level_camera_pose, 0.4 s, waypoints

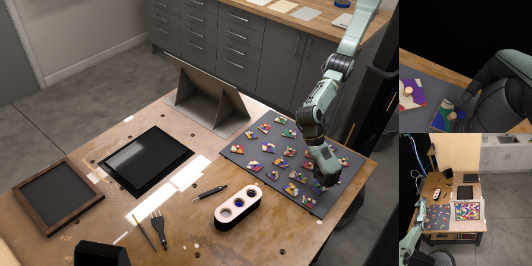R 457 962 749, 0 100 -1, 52 -1 -86, 17, tips 20 31 149, 21 81 150, 8 52 90, -13 48 80. Base. Camera 1027, 0 69 72, 100 0 0
R614741437500600499552499414017t500500500i500500500m500500500r500500500 B500500500

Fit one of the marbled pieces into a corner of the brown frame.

R614745437500600499552499414006t499508500i500492500m500500501
